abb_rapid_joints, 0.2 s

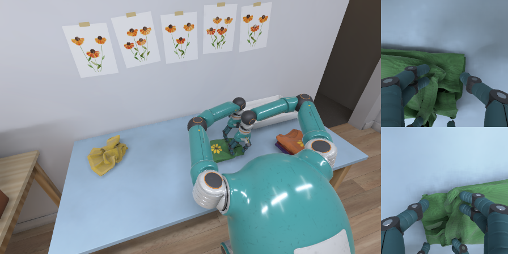R joints 120 60 -76 127 92 -81 9, 413 -62 43, 9 10 -99, 8 99 11, 50, tips 0 -34 146, 12 33 147, -12 33 147. L joints 127 21 -79 67 -86 94 -21, 531 -86 40, 1 9 -100, -8 -99 -10, 50, tips 0 34 146, 12 -33 147, -12 -33 146. Torso joints 323. Base. Camera -298 391 843, 77 -20 -60, -30 -95 -6
T_ROB_R: MoveAbsJ [120.0,60.3,-76.0,127.2,91.9,-80.8,9.3], vmax, fine, tool0;
T_ROB_R: g_MoveTo 49.6;
T_ROB_R: Set_thumb [0.0,-34.1,145.7];
T_ROB_R: Set_index [11.5,32.6,146.7];
T_ROB_R: Set_middle [-11.5,32.5,146.9];
T_ROB_L: MoveAbsJ [127.2,21.3,-79.2,67.4,-85.8,93.9,-21.5], vmax, fine, tool0;
T_ROB_L: g_MoveTo 49.8;
T_ROB_L: Set_thumb [0.0,34.2,145.7];
T_ROB_L: Set_index [11.5,-32.6,146.7];
T_ROB_L: Set_middle [-11.5,-32.8,146.3];
Set_torso [323.3];
Set_base [0.0,0.0,0.0];

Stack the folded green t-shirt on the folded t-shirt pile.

T_ROB_R: MoveAbsJ [120.0,59.9,-75.5,126.8,92.0,-81.4,9.3], vmax, fine, tool0;
T_ROB_R: g_MoveTo 59.2;
T_ROB_R: Set_thumb [0.0,-39.0,145.7];
T_ROB_R: Set_index [11.5,38.1,146.8];
T_ROB_R: Set_middle [-11.5,38.0,146.9];
T_ROB_L: MoveAbsJ [127.3,21.8,-79.2,68.0,-85.7,94.1,-21.4], vmax, fine, tool0;
T_ROB_L: g_MoveTo 59.3;
T_ROB_L: Set_thumb [0.0,38.8,145.7];
T_ROB_L: Set_index [11.5,-38.0,146.7];
T_ROB_L: Set_middle [-11.5,-38.3,146.3];
Set_torso [321.5];
Set_base [0.1,-0.1,0.0];
